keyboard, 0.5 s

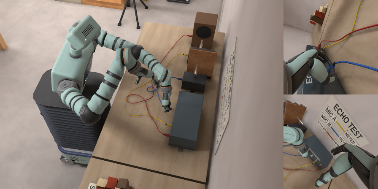R -2 1043 874, 0 100 0, 99 0 -16, 81, tips 13 -10 103, 18 89 104, 3 90 105. L 122 1348 938, 36 93 -8, 25 -1 97, 2, tips 15 -28 90, 16 -47 92, 6 -38 53. Base. Camera 1387, -2 79 61, 100 3 0

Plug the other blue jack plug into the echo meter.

L> d2 f2 s1 x2 thumb 1 3 1 index -1 -2 2 middle 0 0 1
